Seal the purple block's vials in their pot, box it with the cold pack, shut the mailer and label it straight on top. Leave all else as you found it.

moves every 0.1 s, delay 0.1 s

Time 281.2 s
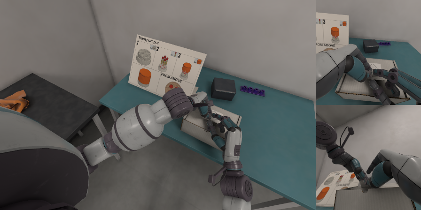C550 R562629338466518592540414531006t521539654i524577655m509554593e547656172 L561636351556582487478500402000t522452651i527437655m509445582e427646298 E529550

Lt498500499i499495501m500499499
Lm500500503
Lt498496499i500499500
Lt499494498i501502499m500500501
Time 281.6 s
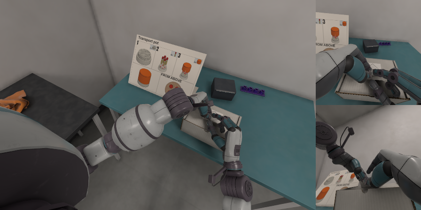C550 R562629338466518592540414532006t521539654i524577655m509554593e547656172 L561636351556582487478500402000t522452651i527436655m509445581e427646297 E529550

Li501501499m500499498
Li501500499m500499497
L501504500i500500499
R500498500 L501505500i500500499
R499492498 Li500500499m500500499
R498485495 Li500500499
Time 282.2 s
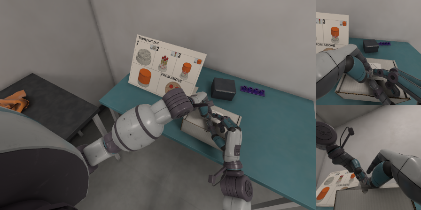C550 R562629338466518592540414531006t521539654i524577655m509554593e547656172 L561637351556582487478500402000t523452650i528437655m509444580e427646297 E529550

R498481491 Li500500499
R499481488 Li500500499
R499484486 Li500500499
R498488487 Li500500499
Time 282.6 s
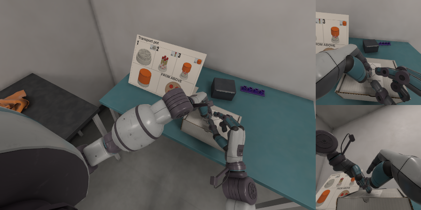C550 R561621334466518592540414532006t521539654i524577655m509554593e552655166 L561637351556582487478500402000t523452650i528437655m509444579e427646297 E529550

R499494492 Li500500499
Li500500499
R501500501 Lt498495498i500500499
Li500500499
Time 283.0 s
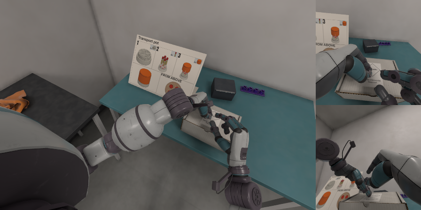C550 R561619331466518592540414532006t521539654i524577655m509554593e552654164 L561637351556582487478500402000t523452650i528437655m509444579e427646298 E529550

Li500500499
Li500500499
L501504501i500500499
R505498494t500496500i499503500 L502499501i500500499
R513496485t500493500i499507500e510494485 L503491502i500500499e503497508
R525493475500497500500t500490500i499510500e528490476 L507488505m500500499
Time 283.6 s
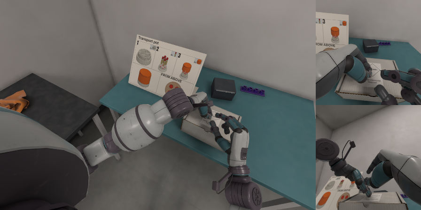C550 R561619330466518592540414532007t521538654i524578655m509554593e552654163 L561636350556582487478500402000t522452650i528438655m509444579e427646297 E529550

R535490470501493500500t500489500i499511500e546485473 L511490509t499500500i500494501m500499500
R544489468500488500500t500490500i499510500e559481475 L515500511m500500503
R549487470500485500500e557480481 L515503512m500501505
R549488472500484500500e551481488 L510509509m500501505
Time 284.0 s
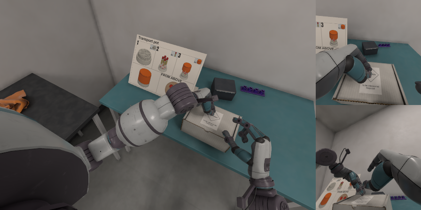C550 R576614317455518588536414536028t521525654i522592655m509554593e575646152 L566633354556582487478500402000t521453650i528436655m509444580e433644303 E529550

R546488474501484501500e540485494 L503511505t500495499i500500499
R537490478500487501500e531488498 L499510501t500493498i500502499m500500499
R528493484500490500500e519493501 Lm500500497
R516497491500494500500e508498503 L500504500m500500496
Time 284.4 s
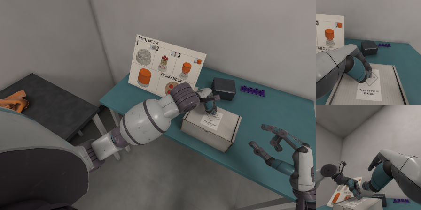C550 R592609307439518577529414542031t521523654i522594655m509554593e588641150 L568636356556582487478500402000t522452650i528438655m509445583e433645302 E529550

R507499497e502501503 Lt499496498i501500499m500499497
Lt499500500i500494501
Lt499497499i500498500m500500501
L500497499t498495498i500501499m500500501
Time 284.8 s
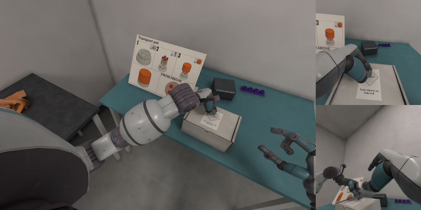C550 R595609305436518575527414543031t521523654i522594655m509554593e589641150 L568636356556582487478500402000t523452650i528437655m509444579e433645302 E529550

L499490498i500501499m500501500
L495487492i500500499m500500498
L490491484t499501500i499494501m500500499
L485498475m500500502
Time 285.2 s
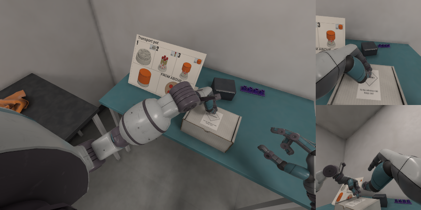C550 R595609305436517575527414543031t521523654i522594655m509554593e588641150 L567633354556582487478500402000t521452650i528438655m509445580e433645302 E529550

L483500471m500501504
L485503474t500499500m500501504
L489507481t500495499i500499500e484501487
L494511490t501492498i501502499m500499499
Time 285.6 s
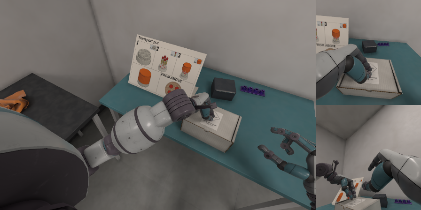C550 R595609305436517575527414543031t521523654i522594655m509554593e589641150 L561633344556582488478500402000t520453650i527437655m509445583e428646296 E529550

L497514496t501494498i501501499m500499497
L500512500t501500500i499494501
Lt500501500m500501500
Lt500498500i500496501m500501503
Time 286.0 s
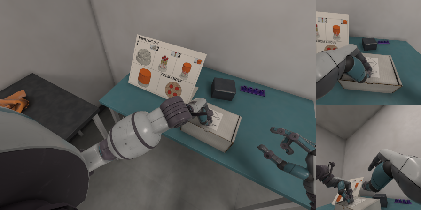C550 R595609305436517575527414543031t521523654i522594655m509554593e589641150 L559637342556582488478500402000t521452650i528437655m509445581e424647293 E529550

Lt500495498i501501499m500500502
Li501501499m500499499
Lm500499497
Li500500499m500499497
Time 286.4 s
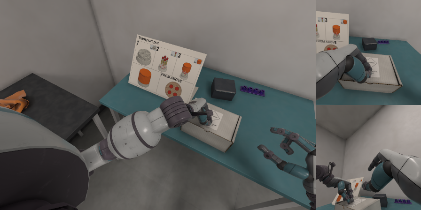C550 R595609305436517575527414543031t521523654i522594655m509554593e589641150 L559637342556582487478500402000t521451650i528438655m509445582e424647293 E529550

Li500500499m500500498
Li500500499
Li500500499m500500499
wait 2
L501492500t499496499i500499500
L499481501t499507501i499489502m500501504
L494471504t499524502i497473504m500500507
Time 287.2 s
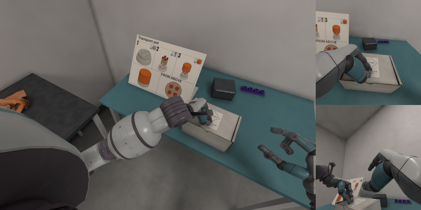C550 R595609305436517575527414543031t521523654i522594655m509554593e588641150 L559635342556582487478500402000t520452650i528438654m509444579e425647294 E529550

L485469507t500531501i496464502m500501512
L472470512t500523501i496470501m500501510e482486518
L461472517t501510500i497485497e468482517
L453473521t501502501i498497498e460478515
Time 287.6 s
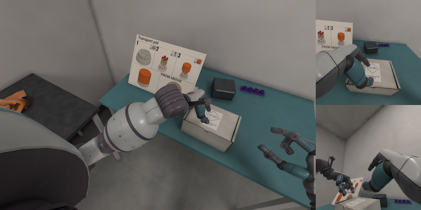C550 R595609305436517575527414543031t521523654i522594655m509554593e588641150 L553624344556582488478500402033t520480651i524406658m509446590e423644299 E529550

L451473521t501499501i499501498e457477512
L453473520t500498501i499502499
L458476518t500498500
L469482514i499501500
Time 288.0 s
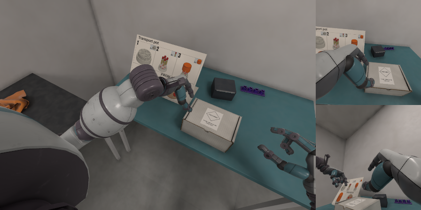C550 R595609305436517575527414543031t521523654i522594655m509554593e589641150 L532612353556582488478500402035t520481653i522404655m509446592e403632304 E529550

L479488510t501498501i500501500
L490495505i500501500
hold
L500500500t500499500i500501500
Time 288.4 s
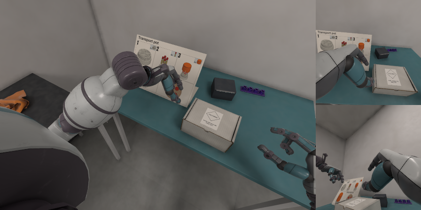C550 R595609305436517575527414543031t521523654i522594655m509554593e589641150 L524608357556582487478500402033t521479653i522405655m509446592e398629305 E529550

hold
Lt500499500i499502499
hold
Li500501500
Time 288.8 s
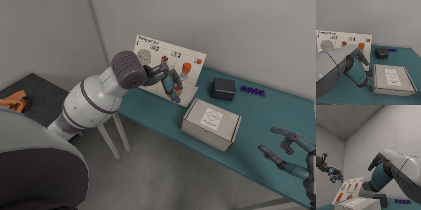C550 R595609305436517575527414543031t521523654i522594655m509554593e588641150 L524607357556582487478500402031t521478653i521407655m509446592e398629305 E529550

hold
hold
hold
hold
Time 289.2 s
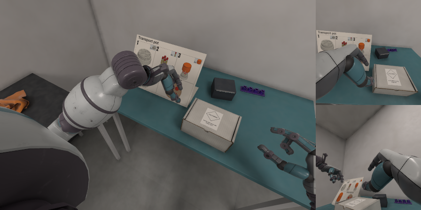C550 R595609305436517575527414543031t521523654i522594655m509554593e588641150 L524608357556582487478500402031t521477653i522407655m509446592e398629305 E529550

done
